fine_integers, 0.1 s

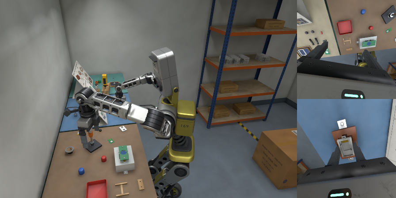R 499 -397 34, 0 0 -100, 92 38 0, 40. L 363 416 398, 0 0 -100, 0 -100 0, 110. Base. Camera -5 1056 991, 14 -86 -49, -98 -17 2
49944,-39651,3414,-17448,-26079,13,3968,36338,41604,39761,-31412,-17,-10,11000,0,0,0

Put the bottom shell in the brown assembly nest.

50203,-39504,2914,-17418,-26039,182,3373,36334,41606,39760,-31413,-17,-10,11000,0,1,4
